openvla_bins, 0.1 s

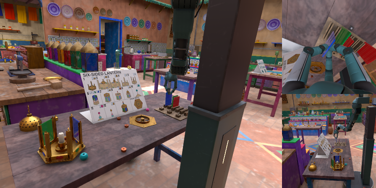R 212 -11 1252, -6 96 29, 66 25 -71, 2, tips 0 -11 153, 7 4 151, -7 4 152. Base. Camera 466, 6 -96 -29

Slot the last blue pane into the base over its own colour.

122 123 119 128 121 126 0 128 128 128 128 128 128 128 128 128 128 128 128
